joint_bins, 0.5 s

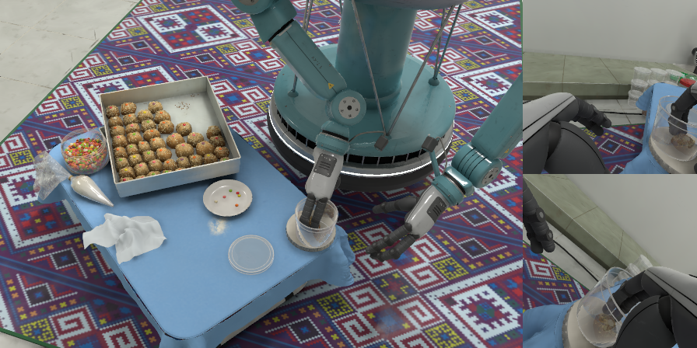R joints 34 0 -77 51 -45 -60 114, 420 -28 33, 13 -3 -99, 97 -18 13, 46, tips 15 16 124, 21 77 125, 4 78 125. L joints 31 18 -64 41 25 30 63, 420 88 38, 4 -76 -65, -100 -4 -1, 92, tips 15 7 124, 21 -100 125, 4 -100 125. Torso joints 24. Camera 1102 39 851, -67 -18 -72, -28 96 2

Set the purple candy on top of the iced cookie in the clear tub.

128 126 128 124 127 130 130 122 128 128 128 128 128 128 128 128 128 128 128 128 128 128 128 128 244 128 128 128 128 128 128 128 128 128 128
